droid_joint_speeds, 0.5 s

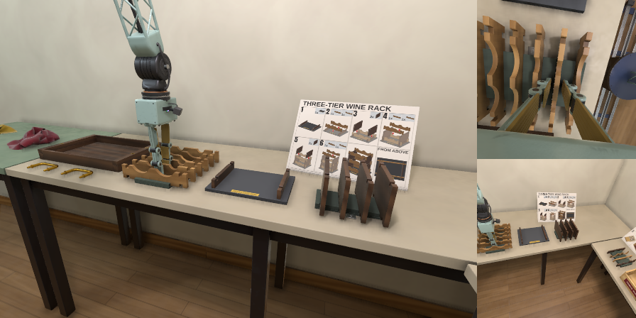R joints -1 54 106 0 21 90, 787 13 47, 0 0 -100, -100 -2 0, 32. Torso joints 235. Base. Camera 80 -531 377, 89 32 -33, 34 -94 1

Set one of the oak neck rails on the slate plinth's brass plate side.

[0.00, 0.00, 0.00, 0.00, 0.00, 0.00, 1.00, 0.000, 0.000, 0.000, 0.000]
